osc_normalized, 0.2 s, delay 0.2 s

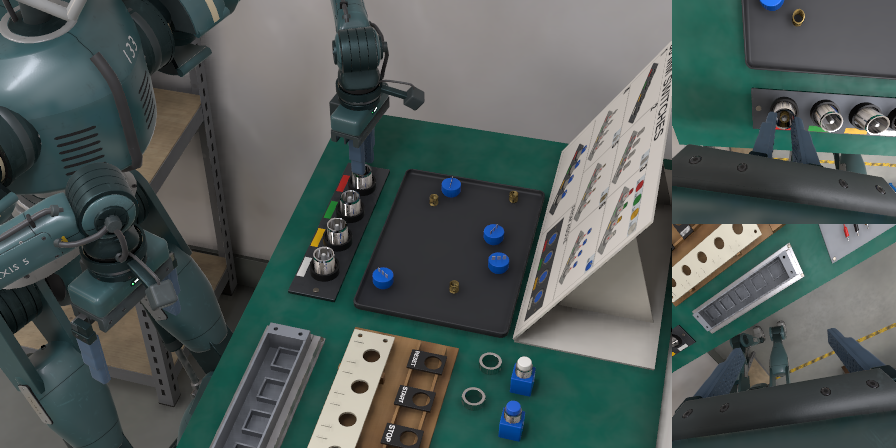R 379 -243 240, 0 0 -100, 0 -100 0, 110. L 306 325 61, 1 0 -100, 14 -99 0, 20. Base. Camera 1076 -783 1195, -44 58 -68, 82 57 -4

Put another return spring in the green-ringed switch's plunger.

[0.000, 0.000, 0.000, 0.000, 0.000, 0.000, -1.00, 0.201, 0.090, 0.001, 0.000, 0.000, 0.000, 0.55, 0.000, 0.000, 0.000]
